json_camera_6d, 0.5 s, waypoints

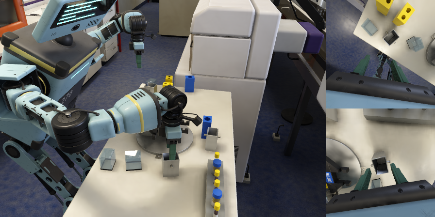R 27 148 953, -1 86 51, 12 51 -85, 55. L -128 -238 1419, -1 86 51, 18 51 -84, 59. Base. Camera 727, 1 -86 -52
{"right": {"position": [0.027, 0.148, 0.953], "rotation": [0.993, -0.053, 0.108, 0.120, 0.512, -0.851], "gripper": 0.055}, "left": {"position": [-0.128, -0.238, 1.419], "rotation": [0.984, -0.081, 0.159, 0.178, 0.508, -0.843], "gripper": 0.059}, "base": [0.000, 0.000, 0.000]}

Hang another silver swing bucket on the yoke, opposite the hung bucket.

{"right": {"position": [0.026, 0.172, 0.968], "rotation": [0.993, -0.047, 0.112, 0.119, 0.517, -0.848], "gripper": 0.055}, "left": {"position": [-0.128, -0.238, 1.419], "rotation": [0.984, -0.081, 0.159, 0.178, 0.508, -0.843], "gripper": 0.059}, "base": [0.000, 0.000, 0.000]}
